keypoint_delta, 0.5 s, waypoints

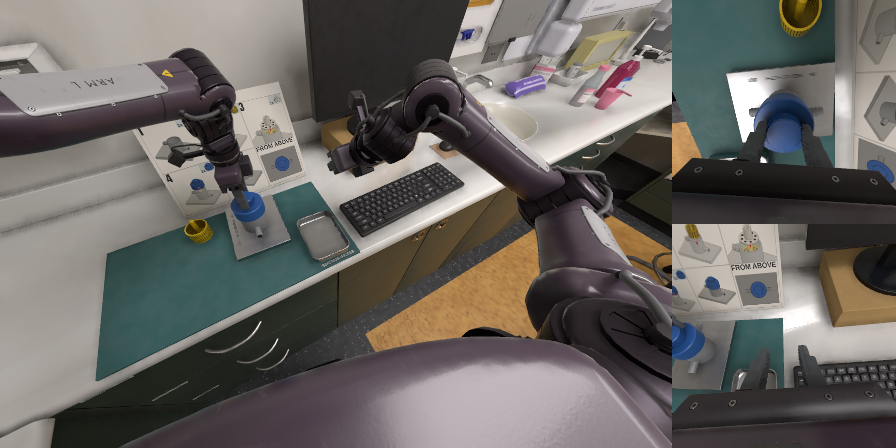R 10 344 454, -36 71 61, 86 0 52, 36. L -237 417 407, 0 100 0, -27 0 96, 42. Base. Camera 548, 0 79 61, 100 0 0

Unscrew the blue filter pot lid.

R500500500501501501501501501 L501500501464501451534501550 B500500500
